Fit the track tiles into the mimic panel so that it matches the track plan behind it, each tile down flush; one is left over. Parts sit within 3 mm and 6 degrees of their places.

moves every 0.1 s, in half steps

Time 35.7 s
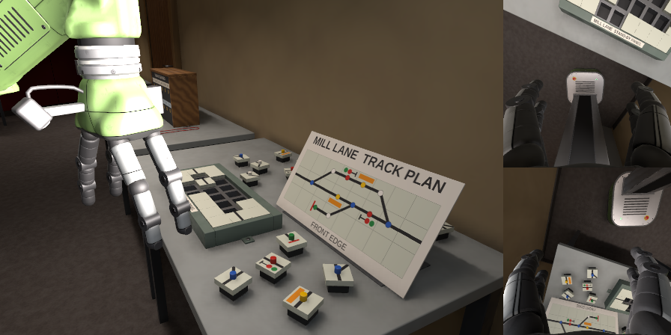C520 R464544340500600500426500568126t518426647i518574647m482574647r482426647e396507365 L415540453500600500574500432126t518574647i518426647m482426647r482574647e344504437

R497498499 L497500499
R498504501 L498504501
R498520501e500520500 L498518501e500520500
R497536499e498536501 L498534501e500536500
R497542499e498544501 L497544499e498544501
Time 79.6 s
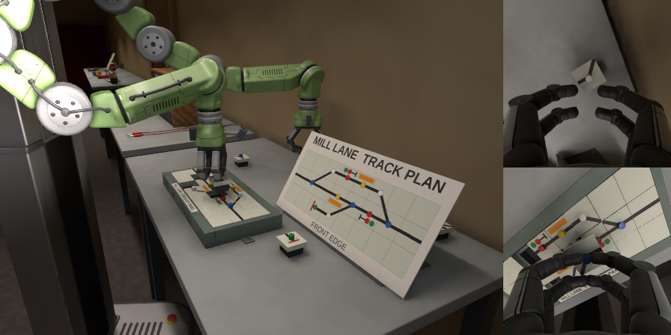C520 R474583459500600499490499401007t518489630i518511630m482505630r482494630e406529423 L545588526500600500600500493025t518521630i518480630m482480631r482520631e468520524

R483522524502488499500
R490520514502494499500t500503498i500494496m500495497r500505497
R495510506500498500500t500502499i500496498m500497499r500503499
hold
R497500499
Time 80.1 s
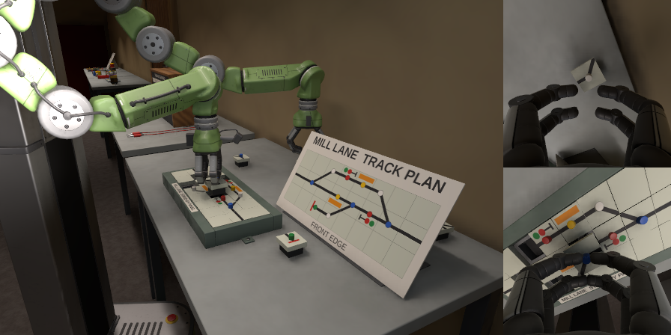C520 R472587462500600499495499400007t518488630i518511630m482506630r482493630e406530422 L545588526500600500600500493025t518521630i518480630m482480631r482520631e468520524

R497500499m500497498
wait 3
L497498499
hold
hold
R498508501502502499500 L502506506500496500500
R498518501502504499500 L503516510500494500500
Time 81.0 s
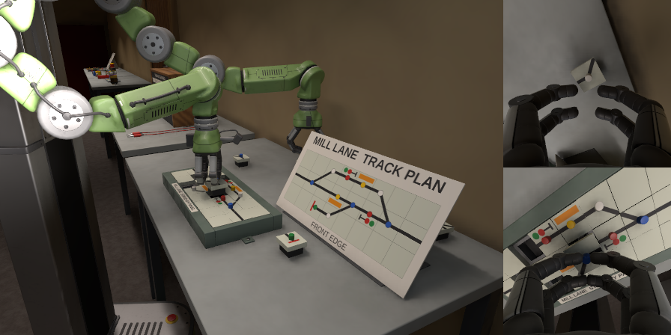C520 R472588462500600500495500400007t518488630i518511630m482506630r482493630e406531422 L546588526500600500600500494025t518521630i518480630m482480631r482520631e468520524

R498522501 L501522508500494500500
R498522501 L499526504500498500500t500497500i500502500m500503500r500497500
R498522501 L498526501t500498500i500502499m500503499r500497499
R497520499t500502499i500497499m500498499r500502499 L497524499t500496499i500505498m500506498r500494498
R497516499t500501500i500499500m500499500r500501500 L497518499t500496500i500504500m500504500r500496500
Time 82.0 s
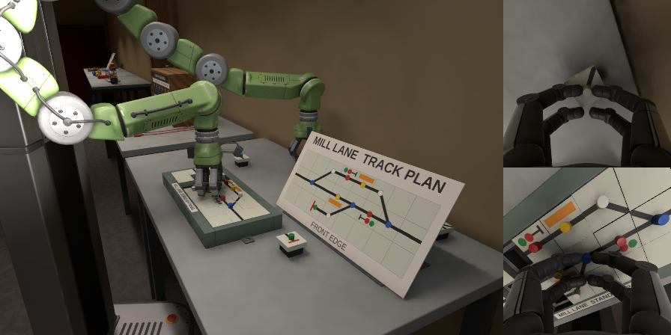C520 R472595462500600500494500400012t518486631i518514631m482508631r482491631e406533422 L546597527500600500600500496010t518513631i518487631m482489631r482510631e470519525

R504472492t500493500i500507500m500510500r500490500 Lt500501500i500499500m500505500r500494500
R512462484t500495500i500506500m500511500r500490500 Lt500501500i500501500m500503500r500498500
R526460464t500497500i500504500 Lt500498499i500504498m500503498r500497498
R541464445 Lt500495497i500508496m500506495r500495495
R557480423 L497492499t500494496i500510495m500508494r500492494
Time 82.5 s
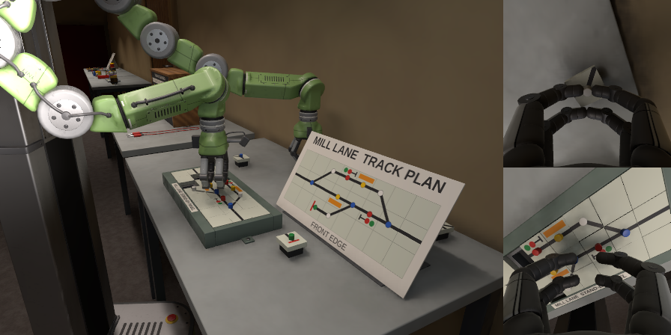C520 R478586455500600501494501400024t518480631i518520631m482519631r482481631e407530423 L546597527500600500600500496008t518512630i518488630m482494630r482506630e470519525

R571492406 L497482497
R575498401 L492468494500494500500t500494497m500508496r500492496
R577500398 L481454487500488500500t500496499i500506498m500505498r500495498
R577498398497502499500 L463446476500476500500m500504498r500496498
R575498401 L443444466501464502500i500507497m500505497r500495497
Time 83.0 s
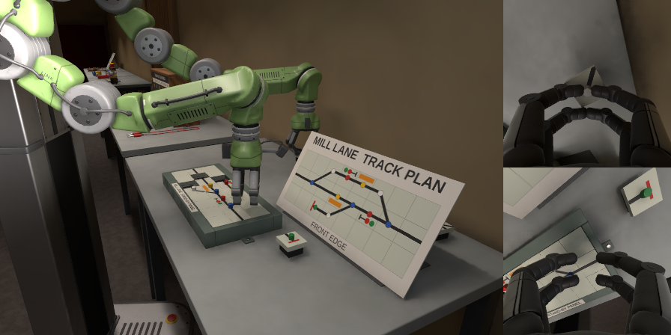C520 R499585428499600501493501400024t518480631i518520631m482520631r482480631e422528424 L542588524501600500600499506007t518512630i518489631m482494629r482506630e464524523

R566498410 L424458453501450502500t500495497i500508496m500506497r500494497
R559498421 L408474441501438502500t500494497i500509495m500507496r500493496
R546504439 L401488439501432502500t500494496i500510494r500492495
R533510458 L400496442499432503500m500508496
R519512475 L400500444499432503500
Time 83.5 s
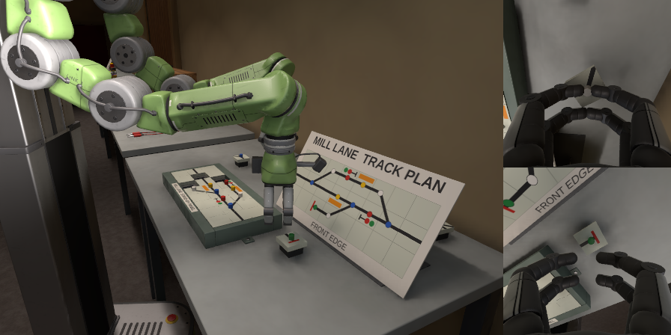C520 R513586408499600501493501400024t518480631i518520631m482520631r482480631e437526420 L518581509501600500581499558006t518511630i518489631m482494629r482506630e443535518

R509508489 L398502444499432503500
R503504497 L396502445499432503500
R500500500 L398500444499434503500
L406500450501440502500
L418504459501448502500
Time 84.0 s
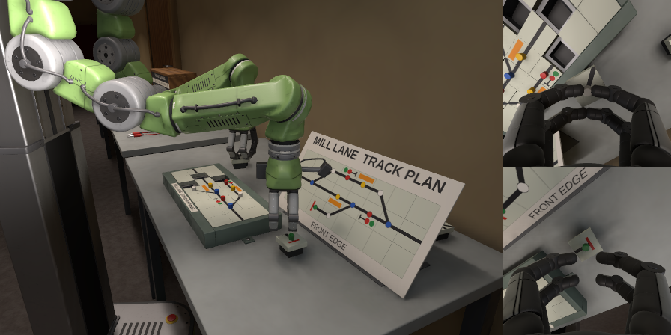C520 R515588407500600500493500400024t518480631i518520631m482520631r482480631e439526419 L492581494501600501532499595006t518511630i518489630m482494630r482506630e421542518

L435512468499460503500
L455522477499470503500
L470524486499482503500
L484520495498490501500t500495497i500508495m500506496r500494496
L493510498t500497498i500505497m500503498r500496498
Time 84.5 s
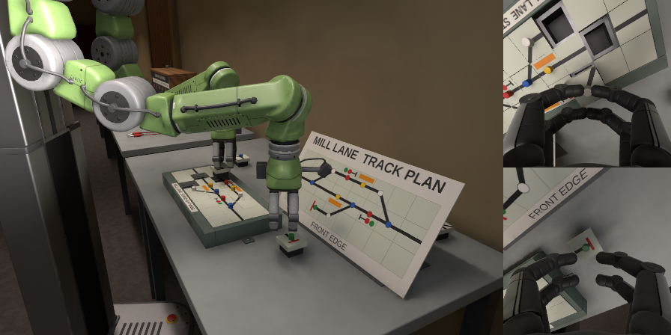C520 R515588407500600500493500400024t518480631i518520631m482520631r482480631e439526419 L481586489500600500507500600007t518511630i518489630m482494630r482506630e413545520

Lt500498499i500504498m500502499r500497499
L498500501
hold
R498502501 L498500501
R499520503 L498510501501504502500
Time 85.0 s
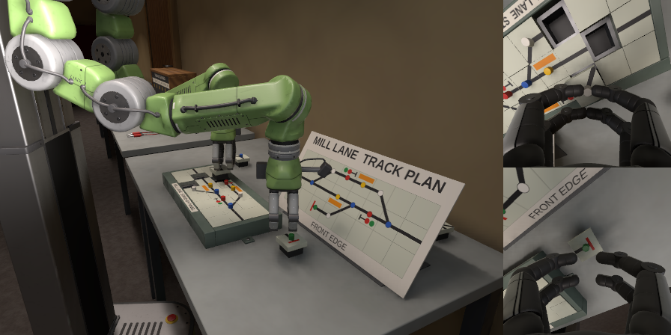C520 R515588407500600500493500400024t518480631i518520631m482520631r482480631e439526419 L480587488500600500507500600007t518512631i518489631m482493630r482506630e413545520

R501538504t500503500i500497500m500497500r500503500 L498520501501508502500
R501538504t500504499i500497499m500497499r500503499 L498522501500506500500
R499530503t500503500i500498500m500498500r500502500 L498522501
R498518501t500504500i500495500m500495500r500505500 L498522501
R496510501 L499520503r500498499
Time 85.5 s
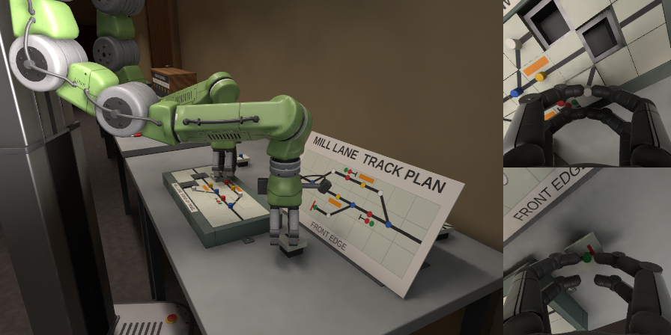C520 R515597407500600500493500400017t518484630i518517630m482517630r482483630e440529419 L480593488499600500511500599007t518512631i518489631m482493630r482506630e412547520

Rt500503500i500495500m500495500r500505500 L499514503t500499500i500501500m500501500r500499500
R498500501t500503500i500495500m500495500r500505500 L498510501t500501500i500499500m500499500r500501500
Rt500503500i500495500m500495500r500505500 Lt500502500i500499500r500501500
Rt500498500i500501500m500495500r500505500 Lt500502500i500498500m500498500r500502500
Rt500498500i500501500m500495500r500505500 L498496501t500503500i500497500m500497500r500503500
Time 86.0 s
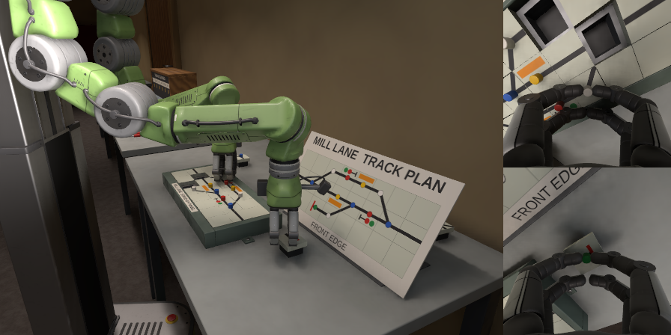C520 R515597407500600500493500400009t518487631i518512631m482509631r482491631e439529419 L480595488500600500511500599010t518514630i518487630m482492630r482507630e412547520

Rm500495500r500505500 L499486503
R498500501t500502500i500497499m500498499r500501499 L501472510500496500500t500507500i500493500m500488500r500511500
Rt500505498i500493497m500496496r500504496 L503462524499492498500t500505500r500511500
R498492501t500507497i500490495m500493494r500507494 L509460549500482500500t500503500i500496500m500492500
R496482501500502500500 L515464575500470500500
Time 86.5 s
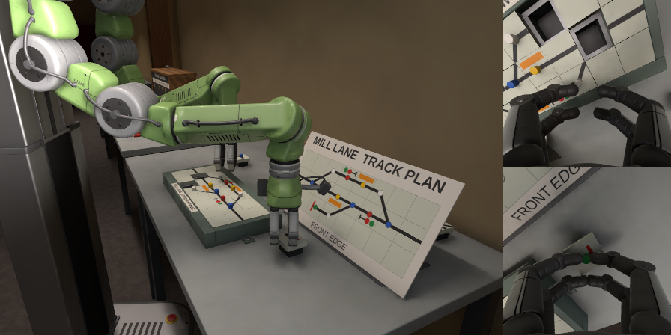C520 R515597407500600500493500400007t518488630i518511630m482506629r482494629e439529419 L482588494500600500504500600024t518520631i518480631m482481630r482519630e412546521

R494468506500506500500t500506497i500490495m500493496r500508496 L524478602502458499500
R488456514500514500500t500506497 L527492624503450501500
R481444527500526500500t500505497i500492496m500494497r500506497 L528498634502448499500
R471444541500540500500t500505498i500493497m500495498r500505498 L528500634502448499500
R461458554500556500500t500505497i500492496m500494497r500506497 L525500620502452499500
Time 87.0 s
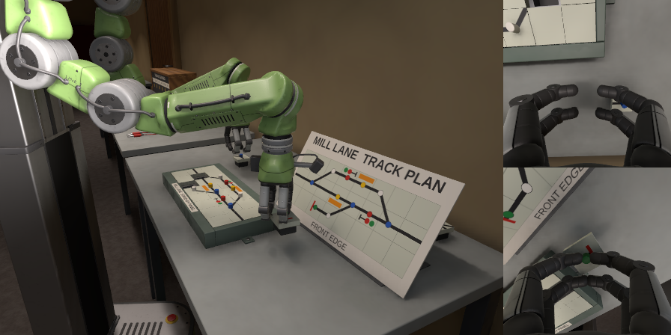C520 R511585413501600500473500404007t518488630i518511630m482506629r482494629e434527421 L489585527500600499459500591024t518520631i518480631m482480630r482520630e416545523

R454474565501570502500t500506497i500491495m500493496r500507496 L520500603502458499500
R451488570501574502500i500490495 L515504581502468499500
R452496568501574502500 L512510557502476499500
R454500565501574502500 L506512534502486499500
R454500565502574499500 L501510516502492499500
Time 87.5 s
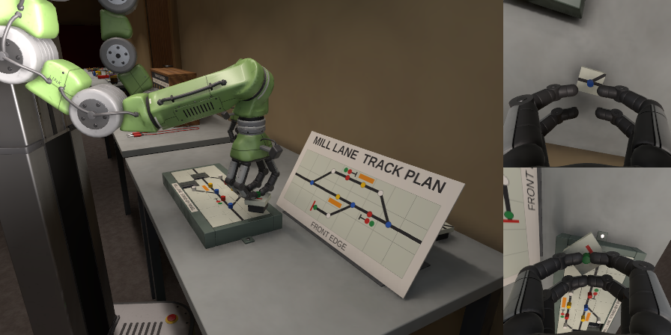C520 R499582431500600500418500443006t518488630i518511630m482506629r482494629e423531425 L493587547500600499436500577024t518520631i518480631m482480630r482520630e422545527

R455500563502574499500 L500504506
R455500563503574501500
R458500559501576502500
R457500558501576502500
R457500558503574501500
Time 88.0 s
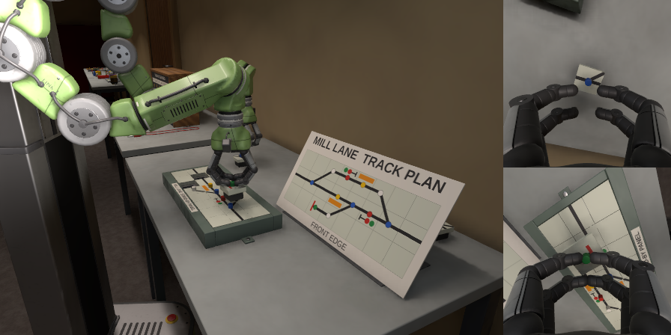C520 R487582448501600499401501511006t518488630i518511631m482506629r482494629e415535426 L494588547500600500435500576024t518520631i518480631m482480630r482520630e422545527

R457500556503574501500
R456500552501576502500
R454500552501576502500
R453500551502574499500
R452498549502574499500
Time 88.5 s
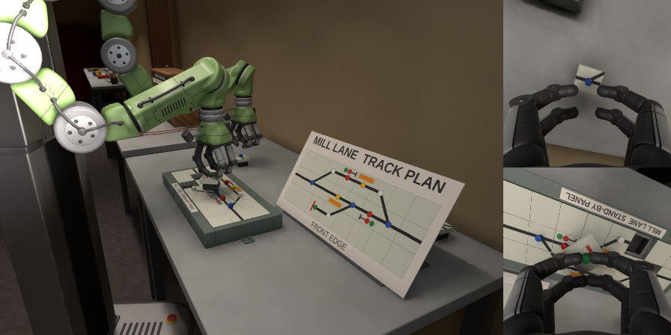C520 R475582463501600500432501573006t518488630i518511631m482506629r482494629e410539425 L494588547500600500435500576024t518520631i518480631m482480630r482520630e422545527

R452498549501574502500
R452500549501574502500
R454500542503568501500
R459500536503558501500
R467510527501544502500
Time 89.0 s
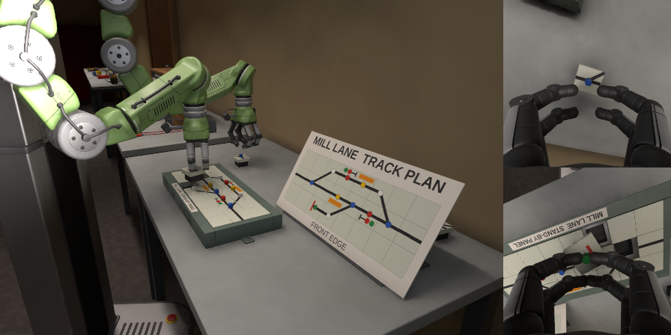C520 R462582476500600500490500600006t518488630i518511631m482506629r482494629e409543425 L494588547500600500435500576024t518520631i518480631m482480630r482520630e422545527

R476518518500532500500
R485522511502520499500
R492518507503510501500t500505498i500491496m500494497r500506497
R496510501t500503499i500494497m500497499r500503499
R497502499500502500500i500495497
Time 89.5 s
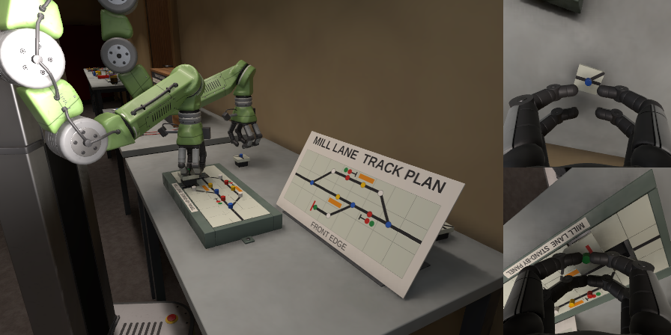C520 R459587479500600500508500600007t518488631i518511631m482506630r482494630e409545424 L494588547500600500435500576024t518520631i518480631m482480630r482520630e422545527

Rt500503498
hold
Rm500497498
hold
R499500498
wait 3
R499508496500504500500 L499520503
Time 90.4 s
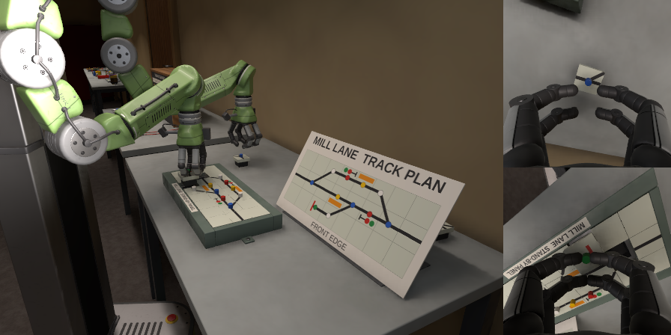C520 R459587479500600500509500600007t518487631i518511631m482506630r482494630e409545424 L494588547500600500435500576024t518520631i518480631m482480630r482520630e422545527

R498518494500508500500 L499540504t500497500i500503500m500502500r500497500
R497522497 L499538503t500497499i500503499m500502499r500498499
R497522499 L498528501t500495498i500506497m500505498r500495498
R498522501 L497520499t500496500i500504500m500504500r500496500
R498520501t500502499i500496498m500498499r500502499 L497512499i500504501m500504501r500496501
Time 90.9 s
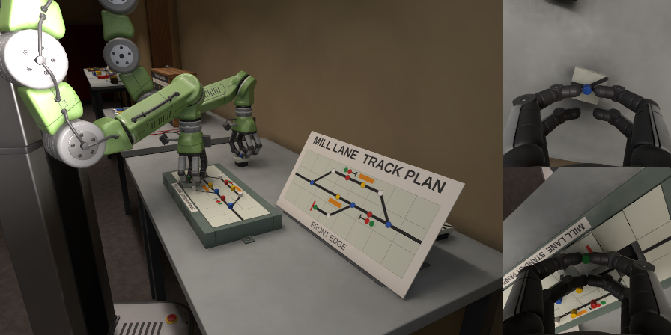C520 R459593478500600500512500599007t518488631i518511631m482506630r482494630e408546423 L494597548500600500435500576014t518515629i518485629m482484629r482516629e421547527

R499516498t500501500i500499500m500499500r500501500 Lt500498501i500503501m500503501r500497501
R499510498t500499500i500501500m500501500r500499500 Lt500498501i500504501m500504501r500496501
Rt500499500i500501500m500501500r500499500 Lt500497500i500500501m500504500r500495500
Rt500498500i500502500m500502500r500498500 Lt500496500i500499500m500505500r500495500
R498494501t500497500i500503500m500503500r500497500 Lt500501500m500505500r500495500
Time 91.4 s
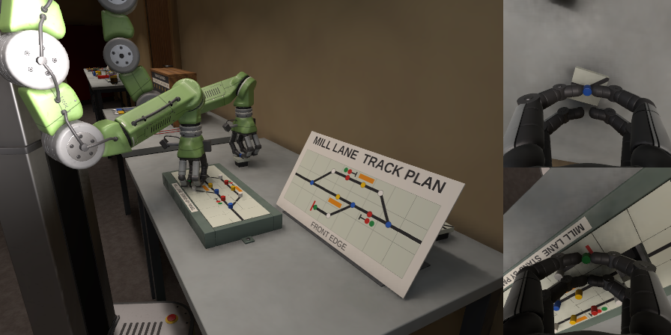C520 R459595478500600500512500599010t518486631i518512631m482508630r482492630e407547423 L494597548500600500435500576009t518512630i518487631m482489630r482510631e421547527

R499486498m500502500 Lm500505500r500495500
R501472491t500493500i500507500m500510500r500490500 Lm500505500r500495500
R507462481t500495500m500510500r500490500 Lt500498500i500502500m500502499r500498499
R518460463t500497500 L497492499t500496498i500506497m500504496r500496496
R526458443500498500500 L497482499t500494497i500509496m500507494r500492494
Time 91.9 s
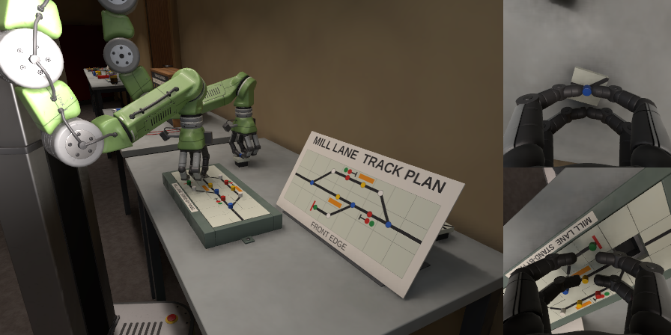C520 R461588474500600500512500599024t518479631i518519631m482518630r482482630e407545423 L494597548500600500435500576009t518512630i518487630m482493630r482506630e421547527

R538448423m500502500r500498500 L498468494500506500500m500507495
R546440408499498498500 L497456490500514500500t500494498i500509496m500508496
R550436400 L492446482500526500500r500492496
R550438398498496501500 L489444472501540502500t500495498i500507497m500506497r500494497
R544460408 L483458461501556502500t500496498
